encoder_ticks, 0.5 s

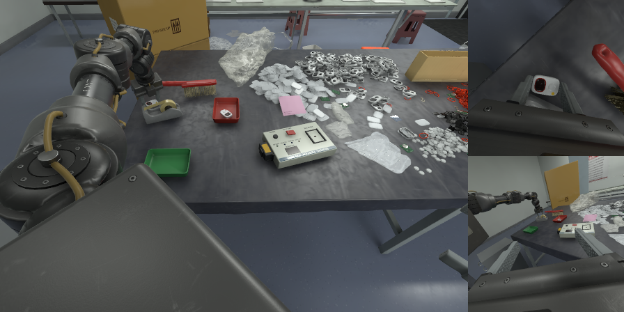R joints 33 46 -23 124 -48 21 -110, 447 -117 1002, 8 99 -7, 100 -9 -4, 110. L joints 81 67 -94 28 -68 -3 -46, 417 850 792, 5 30 -95, 99 -16 0, 53. Torso joints 642. Camera 107 55 1334, 47 45 -76, 69 -72 0
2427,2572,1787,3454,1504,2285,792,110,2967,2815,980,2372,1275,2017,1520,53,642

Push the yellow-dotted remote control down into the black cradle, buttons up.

2427,2572,1786,3454,1503,2284,792,110,3114,2873,1024,2614,1107,1875,1617,47,642
